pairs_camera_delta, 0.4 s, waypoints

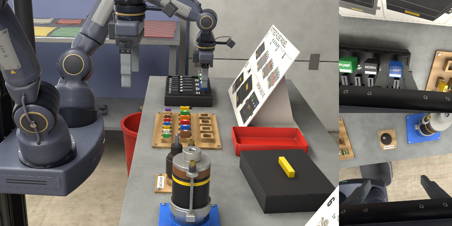R -85 -88 1072, -2 93 36, -7 36 -93, 110. L 123 -107 1724, -2 93 36, -2 36 -93, 27. Base. Camera 596, 2 -93 -36

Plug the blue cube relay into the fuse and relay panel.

R: position x=+0 y=+0 z=+0 rotation rx=+0.0 ry=+0.0 rz=+0.1 | L: position x=+0 y=+6 z=+2 rotation rx=-0.2 ry=+0.0 rz=+0.2 grip=-27 | base forward=+0 left=+0 turn_left=+0.0
